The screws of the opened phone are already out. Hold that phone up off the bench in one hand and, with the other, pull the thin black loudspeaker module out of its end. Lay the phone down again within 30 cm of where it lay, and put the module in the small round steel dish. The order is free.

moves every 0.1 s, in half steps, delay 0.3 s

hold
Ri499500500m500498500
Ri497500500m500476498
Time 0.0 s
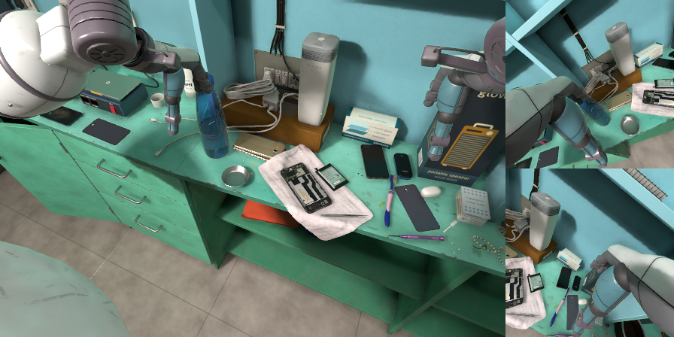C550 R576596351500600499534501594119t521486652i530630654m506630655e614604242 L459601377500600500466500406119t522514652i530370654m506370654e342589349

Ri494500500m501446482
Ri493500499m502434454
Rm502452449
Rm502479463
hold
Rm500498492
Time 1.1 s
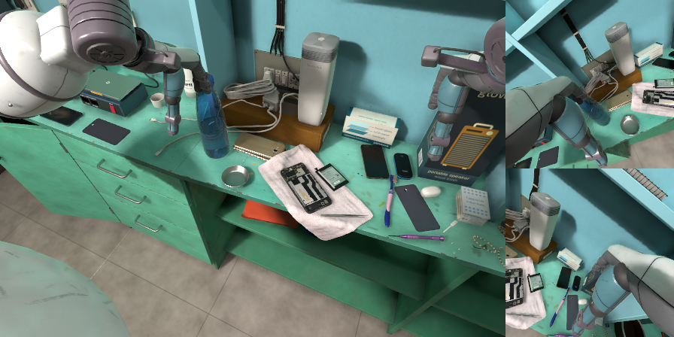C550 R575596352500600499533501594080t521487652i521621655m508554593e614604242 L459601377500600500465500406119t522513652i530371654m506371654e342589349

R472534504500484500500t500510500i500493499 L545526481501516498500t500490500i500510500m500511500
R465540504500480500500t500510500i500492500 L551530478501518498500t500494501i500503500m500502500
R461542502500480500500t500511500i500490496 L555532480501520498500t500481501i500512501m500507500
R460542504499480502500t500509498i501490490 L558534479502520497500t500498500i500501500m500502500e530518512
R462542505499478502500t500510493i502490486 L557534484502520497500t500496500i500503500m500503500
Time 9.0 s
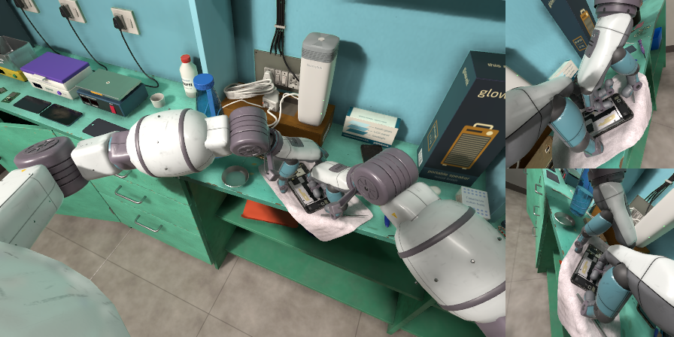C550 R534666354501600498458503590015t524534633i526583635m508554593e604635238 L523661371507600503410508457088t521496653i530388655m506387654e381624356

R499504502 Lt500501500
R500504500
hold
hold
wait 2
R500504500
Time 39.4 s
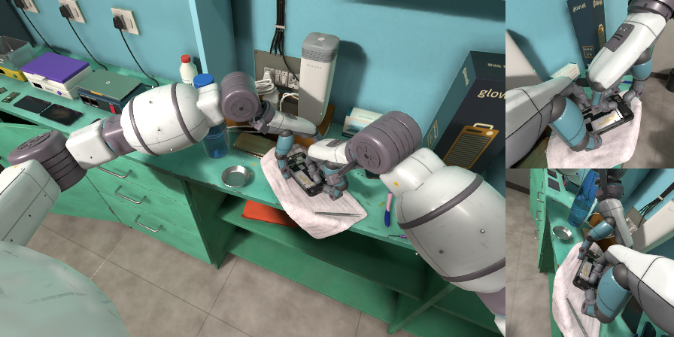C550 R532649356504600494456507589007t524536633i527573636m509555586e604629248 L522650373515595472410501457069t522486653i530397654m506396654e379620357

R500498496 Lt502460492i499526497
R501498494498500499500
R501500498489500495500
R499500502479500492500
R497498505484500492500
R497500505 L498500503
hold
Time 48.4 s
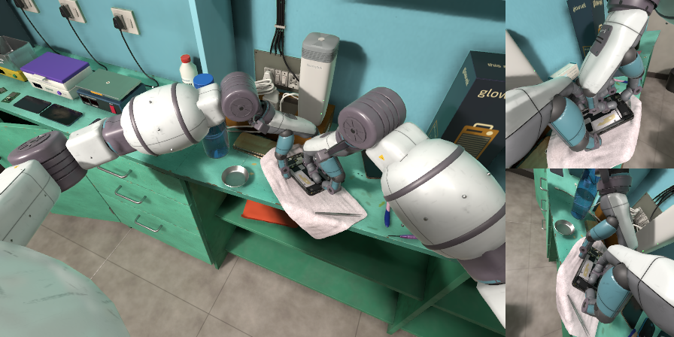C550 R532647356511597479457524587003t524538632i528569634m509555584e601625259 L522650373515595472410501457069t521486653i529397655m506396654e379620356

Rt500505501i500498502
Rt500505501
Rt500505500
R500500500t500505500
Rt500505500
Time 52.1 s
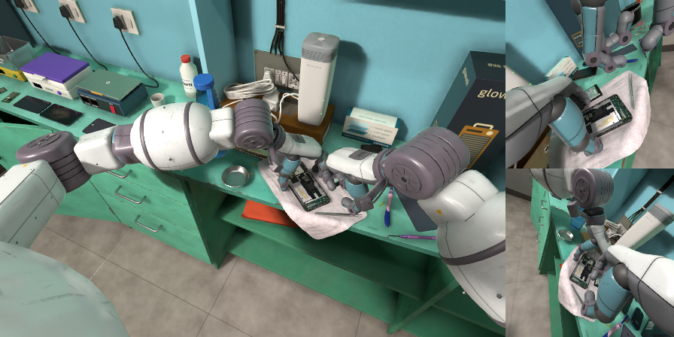C550 R538641343501600500456500590014t524534634i526583635m509555593e611623231 L523661372503600497410502457086t521494653i530385655m506390654e383621357

Rt500502500i500498500 L500480500
R499502502500504500500t500502499i500498499m500500499 L500458500i500502500e502474508
R498502503500508500500t501504499i501497499m500499496 L498440499i500502501e503464511
R497504508502516501500t500499500i500499500m500499500 L492426497i500503501e497460512
R495506511502524501500t500501500i500498500m500499500 L482422496e489462510
R492508516500532500500t500501499i500498499m500500497 L460428492500494500500i500502500e471464505
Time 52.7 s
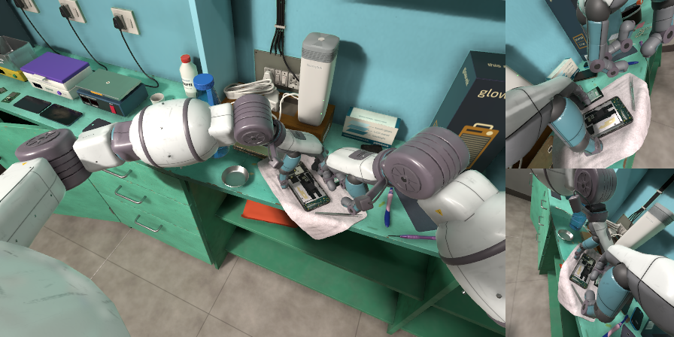C550 R538641343501600500457500590012t524535633i526582635m509555593e611623231 L523657372503600497410501457084t521494653i530387654m506391654e383619358

R493508519501536498500t500499500i500500501m500501501 L437440487499486502500
R490510520501538498500t500499501i500501501 L414456482501480503500i500501500
R491510518503538499500t500499501 L402464479501478503500
R493510519503538499500 L395468480499478502500
R493510519501538498500 L392470480499480502500e405474474
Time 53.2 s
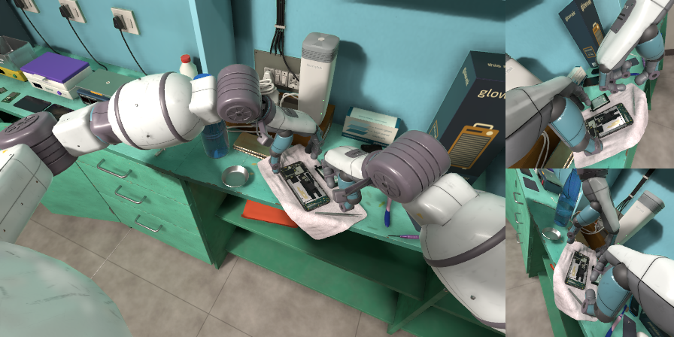C550 R537643347501600500482500598010t524536633i526579635m509554591e608627236 L513637370503600498413501451082t521494653i530391655m506391654e373608359

R490510520500538500500 L390470484499480502500e404470469
R490510520500538500500 L389470485499478502500e407472464
R492510521501538498500 L391470486499478502500e408472459
R492510521501538498500 L391470489501478503500e410468456
R491510523501538498500e476506551 L391470494500478504500e410466451
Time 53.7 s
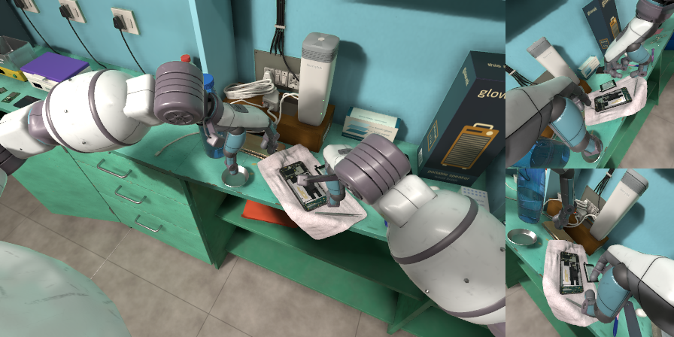C550 R535645351500600501513499599011t524536633i526580636m509555593e604631244 L488630365503600499423502437082t521493653i530391655m506391654e354604353

R490512524501536498500e482490552 L390468495498478503500
R489514526501536498500e485478554 L390468500499478502500
R488516528501538498500e483476558 L388468502499478502500
R488516530500538500500e481474561 L389468504499478502500
R487516532500538500500e477476561 L391470505499478502500
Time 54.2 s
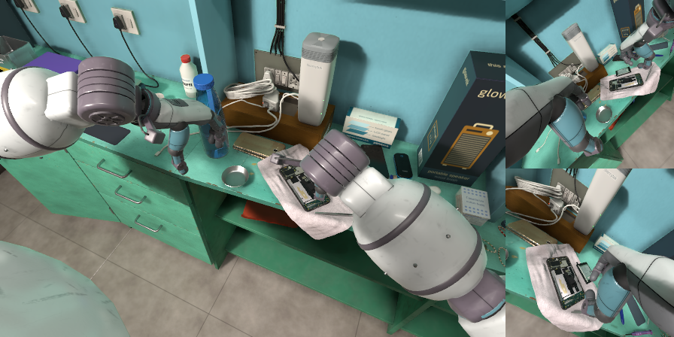C550 R532648357501600502548498587011t524536633i526580636m509555593e597633258 L457621362502600500439501421082t521493653i530391655m506391654e324594336

R487516532500538500500e474478561 L391470508501478503500
R487516532501538498500e472476560 L393468509501478503500t500499500
R488522528500536500500e474478554 L403472508498480503500
R490524524500532500500e479466548 L417476509499484502500
R494528517498522499500e489470533 L438482509499488502500
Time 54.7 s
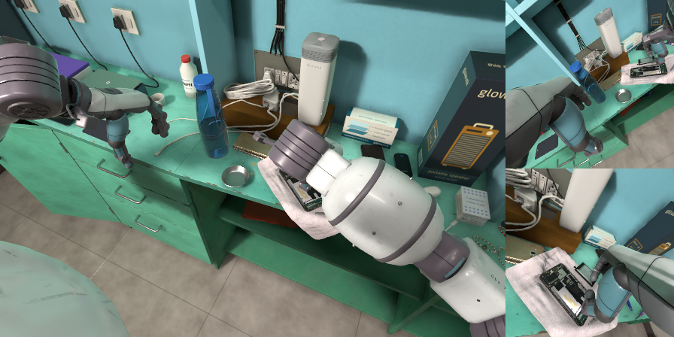C550 R530652365502600502573497568011t524536633i526580636m509555593e592628271 L431613363502600501454501411082t521493653i530391655m506391654e307587319

R497526512e498478515 L460488504499492502500
R498522503500500500500e505482503 L482494503
R501514503e507484500
R500506500e504492500
R500502500 L500500500
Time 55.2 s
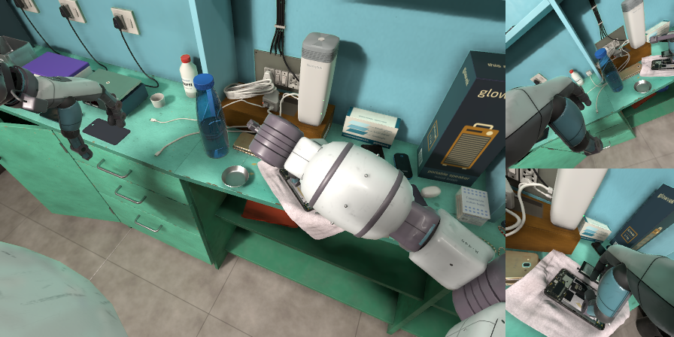C550 R527659370503600501587497549011t524536633i526580636m509555593e588621281 L411607365500600500466500406081t521493653i530391655m506391654e295581301

hold
hold
R499508497e503494499
R499518497e504490498 L500502500
R499524497e506488499
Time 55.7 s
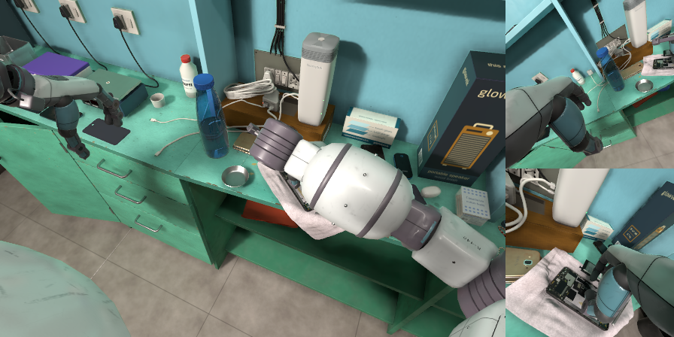C550 R527660370503600502587497550011t524536633i526580636m509555593e589620281 L410607365500600500466500406081t521493653i530391655m506391654e295581302

R499524497e504488500
R498520499e504488500
R499512502e503486502
Re503488502
hold
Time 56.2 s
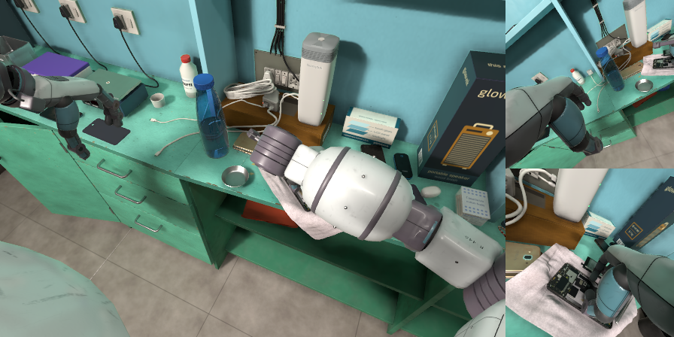C550 R527665369503600502587497549011t524536633i526580635m509555593e590617281 L410607365500600500466500406081t521493653i530391655m506391654e295581302

Ri499501501
Ri499502501
Rt500502500i500500501
R500504500t500505500i500496501
R500502500e502486504
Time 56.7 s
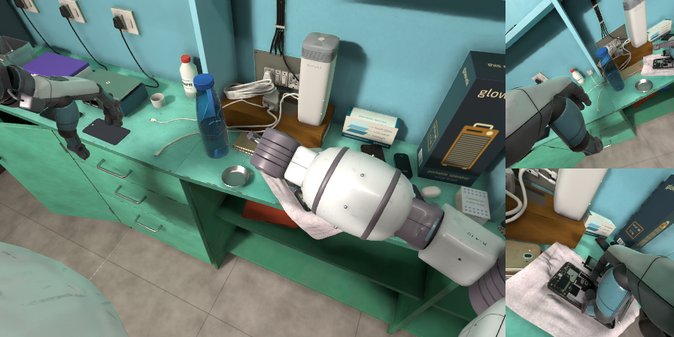C550 R527666370503600502587496549011t524536633i526580635m509555593e591615281 L410607365500600500466500406081t521493653i530391655m506391654e295581302

Rt500504500i500496501
Ri501496501
Rt500502500i501495500
Rt500499499i500499499
Rt500502498i500498498m500500497
Rm500499496
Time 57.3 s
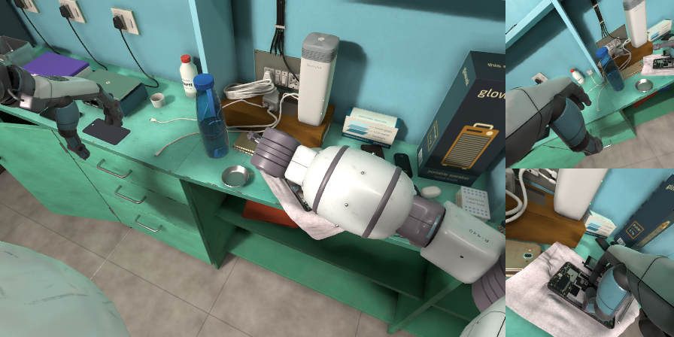C550 R527666370503600502587496549004t524541634i527575636m509555593e591613282 L410607365500600500466500406081t521493653i530391655m506391654e295581302

Rt501504498i501496499
Rm500500496
Rt500503499m500500496
Rt500502500i500498500m500500496
Rt499499502i499501502m500500506
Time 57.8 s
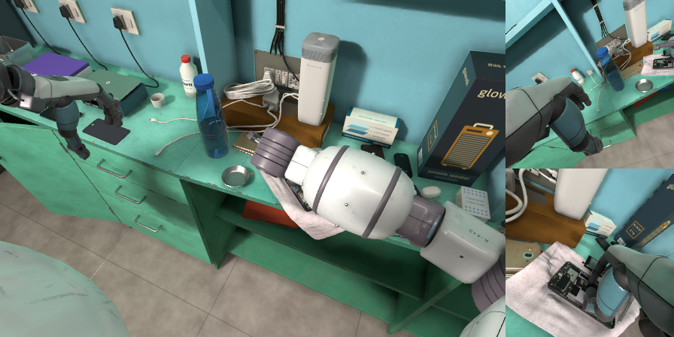C550 R527666370503600502587497549000t524543632i528571634m509554589e591613282 L410607365500600500466500406081t521493653i530391655m506391654e295581302

Rt500502502i500498502
Rt500504501i500497502
Ri500496501
R500502500t500505500
R498502499t500501500i500501500
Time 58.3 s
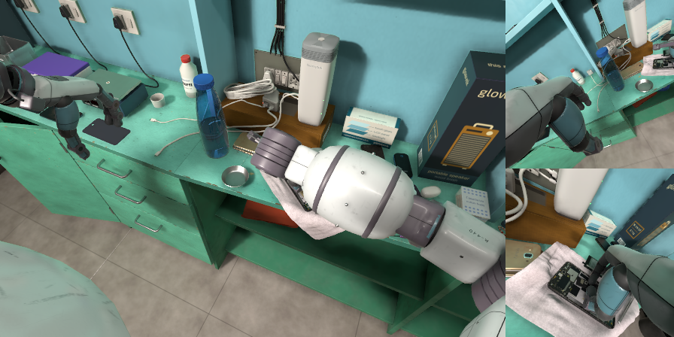C550 R527666370503600502587497549000t524545633i528568635m509554592e591613282 L410607365500600500466500406081t521493653i530391655m506391654e295581302

R495502497t500502499i500498499m500500499e500486504
R493502496t501504498i501496498m500500496e500478507
R490502496e503476507
R490502496m500500496e499480509
R490502496m500500496e499480509
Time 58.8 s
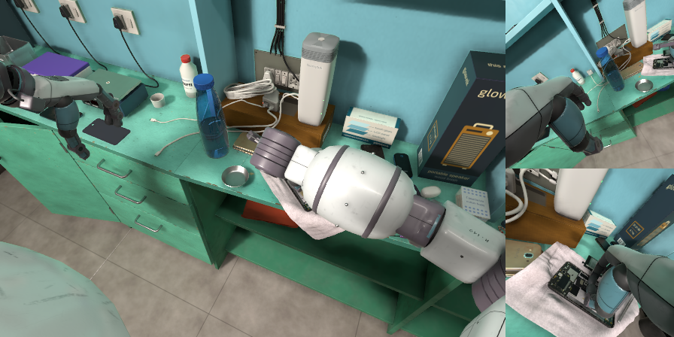C550 R527666369503600502587497550000t524549633i528566635m509554592e591612282 L411607365500600500466500406081t521493653i530391655m506391654e295581302

R495498497m500500496e500476507
R498492499m500500496e501474506
R500490500500496500500t500501499i500499499m500500499e506470501
R500490500499488502500t500494500i499507500m500500504e513466494
R502494501499482502500t500487500i498515500m500500507e516468489
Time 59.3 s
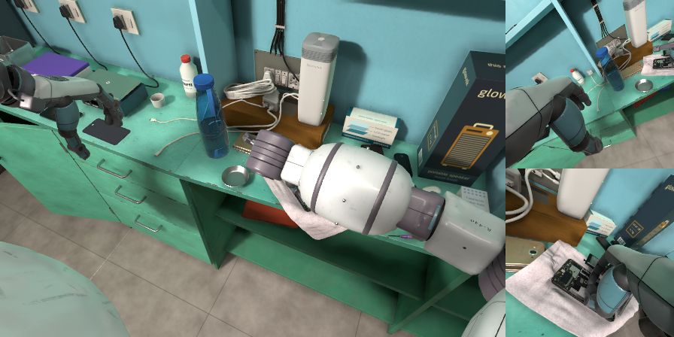C550 R525665368503600502587496549000t524549633i528565635m509554585e591605284 L411607365500600500466500406081t521493653i530391655m506391654e295581302

R502494501499482502500t500486501i498516501m500500507e515470488
R501498498499488502500m500500505
R502496501499494502500
R500502500
hold
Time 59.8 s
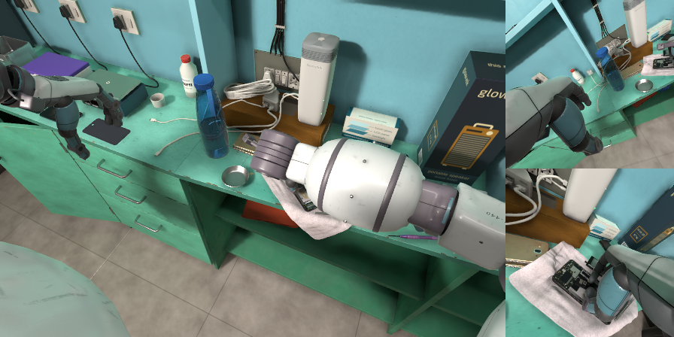C550 R525664368502600501581498559010t524536633i526580635m509554591e594597282 L410607365500600500466500406081t521493653i530391655m506391654e295581301

hold
hold
R503504499
R506508499
R504510500
R502510501
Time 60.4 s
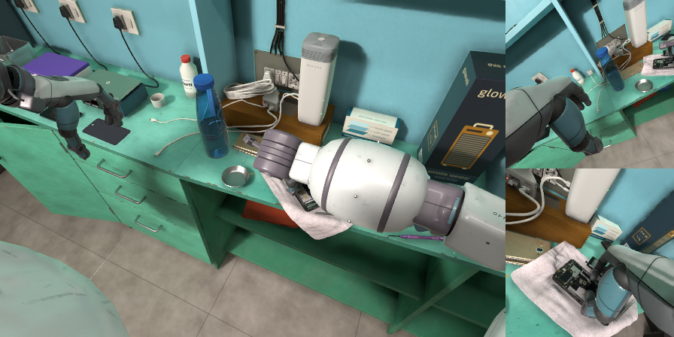C550 R525664368501600501580498560014t524534634i526582636m509554593e594597282 L411607365500600500466500406081t521493653i530391655m506391654e295581302

R500508500
R500506500
R500504500
hold
Rt500500499
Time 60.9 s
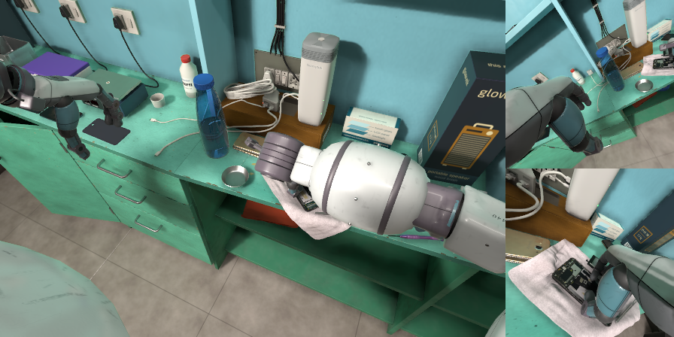C550 R526666368501600501580498560014t524534634i526582636m509554593e595598282 L410607365500600500466500406081t521493653i530391655m506391654e295581302

Ri500501500
Rt500502500i500499500
Rt500505500i500495500
hold
Ri501495500
Ri501496500
Rt500501500i501496500
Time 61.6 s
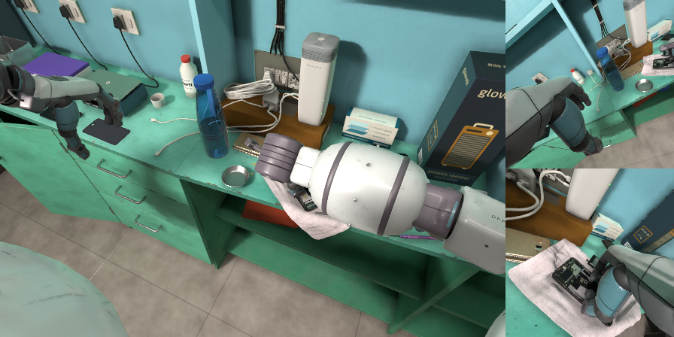C550 R526666368502600501580498560009t524537633i526579635m509554593e594598282 L410607365500600500466500406081t521493653i530391655m506391654e295581301

Rt500501500i500496501
Rt500499500i500501500
Rt500501499i500499499m500500499
Rt500503499i500498499m500499496
Rt500504499i500496499
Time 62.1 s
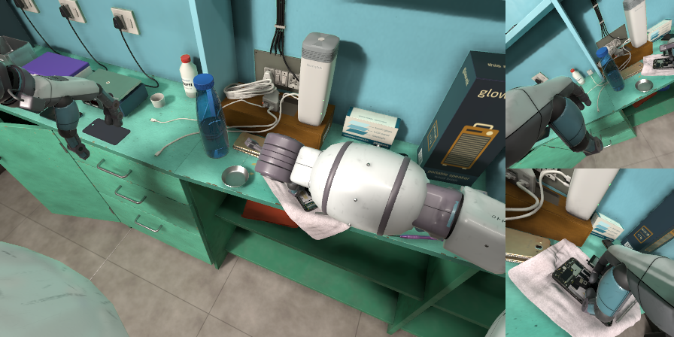C550 R526666368501600501580498560005t524539633i527574635m509554593e595598282 L410607365500600500466500406081t521493653i530391655m506391654e295581301

Rm500500496
Rm500500496
Rm500500496
Rm500500496
hold
Rm500500497
